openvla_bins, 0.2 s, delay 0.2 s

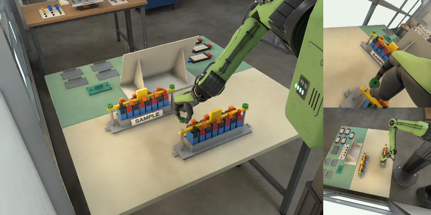R 81 42 1099, 2 80 60, -71 -41 57, 11, tips 15 29 124, 15 65 126, 7 45 65, -10 43 58. Base. Camera 879, -4 -80 -60

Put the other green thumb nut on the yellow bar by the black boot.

128 133 131 128 131 130 0 128 128 128 128 128 128 128 128 128 128 128 129 128 128 128
